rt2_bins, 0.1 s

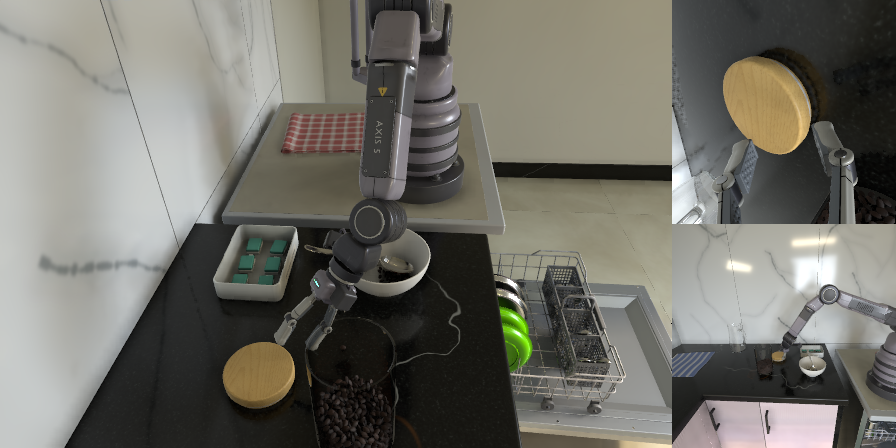R 519 288 952, 59 -16 -79, -76 20 -61, 42. Camera 736 704 1494, -46 -65 -60, -79 61 -6

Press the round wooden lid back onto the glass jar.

0 130 127 123 128 128 128 140
